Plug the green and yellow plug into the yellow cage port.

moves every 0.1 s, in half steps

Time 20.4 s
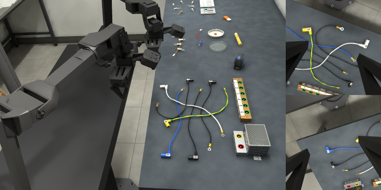C540 R471635423500600499513501599066 L495644474499600501513499599066

R500484500504500498474 L500480500496500498500
R506494508504498496500 L501474516494500496500
R517508521502494494500 L504462540492500494500
R534536538499488490500 L508458576
R551566557495482488500 L514452605
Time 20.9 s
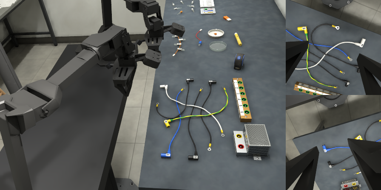C540 R474638426502600499509501600040 L495644479499600502513499599066

R564592570493476486500 L515458617
R573610578493474486500 L515468611
R575622584493472484500 L511474589
R577628584493470484500 L508476564
R573626582495472484500 L502476540
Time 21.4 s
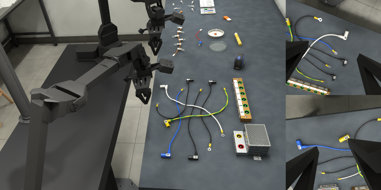C540 R487661440511599493492508599040 L498643497500600501513500599066

R567618574495474484500 L501476522494500492500
R558602563497478486500 L499474512
R547586551497482488500
R534564538500486492500
R524544527
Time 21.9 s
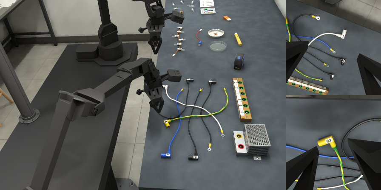C540 R496682449517598491479512597040 L498643498501600500513499599066

R515522519502494496500
hold
hold
hold
R506488508504498496483
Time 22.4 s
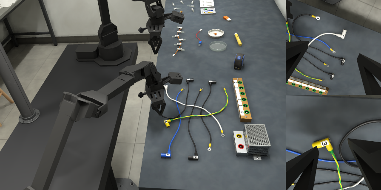C540 R497685451517598491478513597040 L498643498501600501513499599066

R516494505502494494500
R528504500500490492500
R542518496498486492500
R552524493497484490500
R552528493497484490500
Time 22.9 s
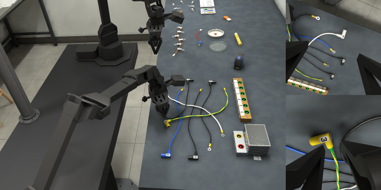C540 R502690450521597490471516594023 L498643499501600501513499599066

R546530495498486492500
R536526498
R528520498500494496500
R522510501
R518502503
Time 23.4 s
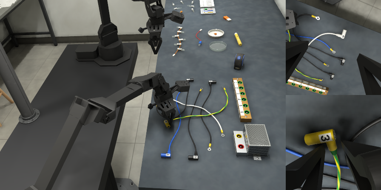C540 R506697448523597489466519592023 L498643499501600501513499599066

hold
hold
hold
hold
R504468498500498494491
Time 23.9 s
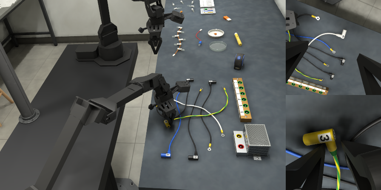C540 R507697448523597489466519592023 L498643499501600501513499599066

R497454490493494490500
R492468474473488488500
R488482461455484485500
R489468455449482479500
R491460454451482477500
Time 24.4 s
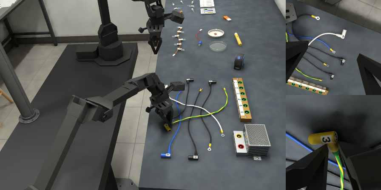C540 R505695442533590470461542582014 L498643499501600501513499599066

R492478458451484477500
R492498464453488479500
R495504478465492484500
R495510488477496491500
hold
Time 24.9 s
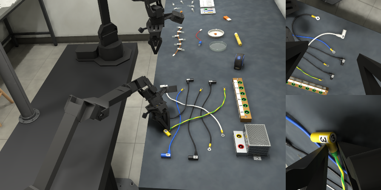C540 R504695437545576453461564566014 L498643499501600501513499599066

hold
hold
R502502498500502500486
R502502498502500500500
hold
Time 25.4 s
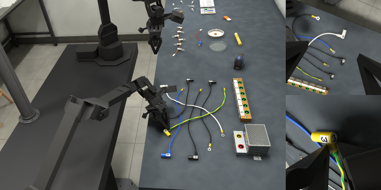C540 R504695437545575452462565565010 L498643499501600501513499599066

hold
R502502500
hold
hold
hold
R516456499515508489500
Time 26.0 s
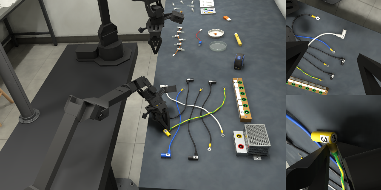C540 R504695437546575452461565565010 L498643499501600501513499599066

R530412498527516478500
R548382493542530463500
R565358486555540455500
R577354483565548446500
R583364477571554444500
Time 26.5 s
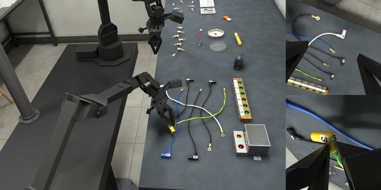C540 R511686434551576459487554583010 L498643499501600501513499599066

R587378473575558443500
R588388471575560443500
R588396471577560445500
R588402469577558447500
R586406469579558449500
